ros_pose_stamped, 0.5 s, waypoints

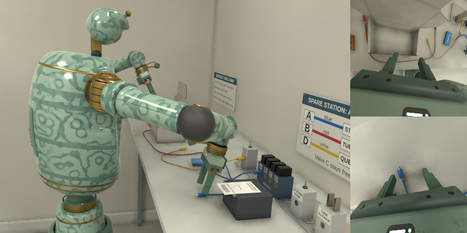R 373 -299 31, -27 7 -96, 26 97 -1, 71. L 417 360 227, 35 -35 -87, -30 -92 25, 54. Base. Camera -110 -1192 506, 38 90 -23, 93 -38 3
right_pose: {position: {x: 0.3731, y: -0.2993, z: 0.0313}, orientation: {x: -0.131, y: -0.981, z: -0.014, w: 0.141}}
right_gripper: {position: 0.0708}
left_pose: {position: {x: 0.4168, y: 0.3597, z: 0.2271}, orientation: {x: 0.959, y: -0.124, z: 0.204, w: 0.155}}
left_gripper: {position: 0.0540}
base: {forward: 0.0000, left: 0.0000, turn_left: 0.000}

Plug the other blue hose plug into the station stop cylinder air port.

right_pose: {position: {x: 0.3718, y: -0.2991, z: 0.0106}, orientation: {x: -0.125, y: -0.982, z: -0.014, w: 0.141}}
left_pose: {position: {x: 0.4170, y: 0.3599, z: 0.2270}, orientation: {x: 0.959, y: -0.124, z: 0.204, w: 0.155}}
base: {forward: -0.0001, left: 0.0000, turn_left: 0.000}
